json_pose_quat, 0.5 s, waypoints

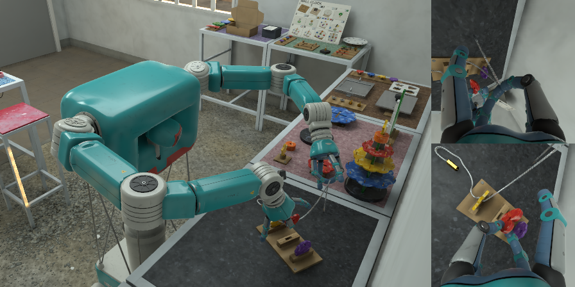R 571 -10 97, 20 44 -88, 86 -51 -6, 0, tips 0 -6 122, 75 0 122, 0 8 123, -82 0 120. L 633 135 169, 50 -53 -69, 75 66 3, 0, tips 0 3 112, 75 0 122, 0 -5 113, -75 0 122. Base. Camera 796 -757 817, -45 72 -53, 84 55 3
{"right": {"position": [0.571, -0.010, 0.097], "rotation": [0.147, -0.845, -0.474, -0.200], "gripper": 0.000, "thumb": [0.000, -0.006, 0.122], "index": [0.075, 0.000, 0.122], "middle": [0.000, 0.008, 0.123], "ring": [-0.082, 0.000, 0.120]}, "left": {"position": [0.633, 0.135, 0.169], "rotation": [0.366, 0.382, 0.835, -0.150], "gripper": 0.000, "thumb": [0.000, 0.003, 0.112], "index": [0.075, 0.000, 0.122], "middle": [0.000, -0.005, 0.113], "ring": [-0.075, 0.000, 0.122]}, "base": [0.000, 0.000, 0.000]}

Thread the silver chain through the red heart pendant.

{"right": {"position": [0.569, -0.010, 0.115], "rotation": [0.280, -0.867, -0.371, -0.178], "thumb": [0.000, 0.008, 0.113], "middle": [0.000, -0.014, 0.107], "ring": [-0.085, 0.000, 0.117]}, "left": {"position": [0.617, 0.123, 0.190], "rotation": [0.315, 0.481, 0.801, -0.169], "thumb": [0.000, -0.004, 0.106], "middle": [0.000, 0.007, 0.104], "ring": [-0.076, 0.000, 0.122]}}
